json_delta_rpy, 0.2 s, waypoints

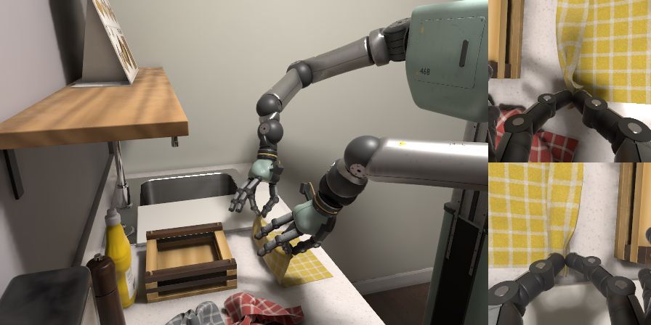R 575 -111 998, 26 41 -87, 93 12 34, 0, tips 0 -14 146, 23 77 145, 0 3 147, -23 77 145. L 563 102 1006, 30 -39 -87, -94 1 -33, 0, tips 0 12 146, 23 -78 145, 0 -4 148, -23 -78 145. Base. Camera 839 753 1465, -23 -91 -33, -97 25 -1

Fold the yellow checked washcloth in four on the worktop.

{"right": {"position": {"x": -15.1, "y": -2.3, "z": -5.1}, "rotation": {"roll": -0.8, "pitch": 1.2, "yaw": -1.0}, "thumb": {"thumb_x": 0.0, "thumb_y": 16.6, "thumb_z": -7.1}, "index": {"index_x": 0.0, "index_y": 0.1, "index_z": -0.1}, "middle": {"middle_x": 0.0, "middle_y": -22.1, "middle_z": -12.3}, "ring": {"ring_x": 0.0, "ring_y": 0.4, "ring_z": -0.2}}, "left": {"position": {"x": -17.1, "y": -0.6, "z": -8.0}, "rotation": {"roll": -0.5, "pitch": -0.9, "yaw": -0.5}, "thumb": {"thumb_x": 0.0, "thumb_y": -15.0, "thumb_z": -7.0}, "index": {"index_x": 0.0, "index_y": 0.1, "index_z": 0.1}, "middle": {"middle_x": 0.0, "middle_y": 24.6, "middle_z": -13.5}, "ring": {"ring_x": 0.0, "ring_y": 0.1, "ring_z": 0.1}}}
